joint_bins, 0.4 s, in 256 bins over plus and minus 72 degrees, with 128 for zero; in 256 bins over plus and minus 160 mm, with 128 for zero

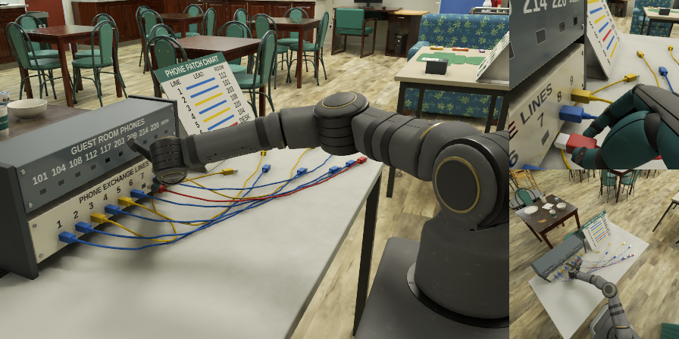R joints 43 89 73 66 43 -71 -28, 684 -197 879, 66 -9 -74, -14 -99 0, 5, tips 13 26 104, 13 50 105, 6 38 52. Torso joints 571. Base. Camera 114 560 1312, 38 -84 -39, -91 -41 0

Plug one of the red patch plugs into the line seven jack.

127 128 128 125 129 128 126 0 128 128 128 128 128 128 128 128 128 128 128 128 128
